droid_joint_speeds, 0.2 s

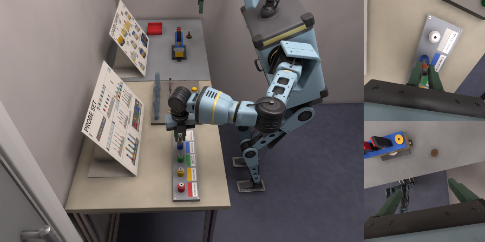R joints 24 110 20 113 115 -96 29, 380 -441 218, 0 0 -100, 0 -100 0, 110. L joints 125 68 -98 91 -87 89 120, 511 456 61, 0 0 -100, -99 -13 0, 18. Torso joints 403. Base. Camera 516 1237 935, -1 -71 -70, -100 2 0

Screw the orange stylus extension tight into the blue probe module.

[0.00, 0.00, 0.00, 0.00, 0.00, 0.00, 0.00, 0.00, 0.14, -0.01, -0.19, 0.00, 0.05, -0.06, 2.24, 0.83, 0.001, 0.000, 0.000, 0.00]
